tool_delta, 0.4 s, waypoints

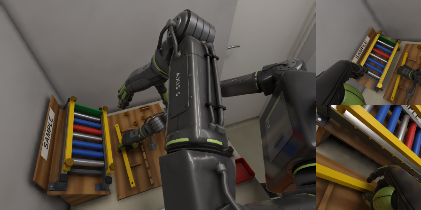R -193 756 465, -26 96 -2, -96 -26 -7, 0, tips 18 51 121, 21 91 125, 6 35 100, -10 40 66, -21 39 59. L -48 323 343, 0 100 0, 95 0 -31, 96, tips 15 12 123, 21 -106 124, 4 -106 125, -13 -107 122, -28 -104 102. Base. Camera 782, -5 70 72, 100 6 0

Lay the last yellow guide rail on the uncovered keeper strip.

R500501498500500500510t497480503i502481501m500515514r500500500l500500500 L500500500 B500500500
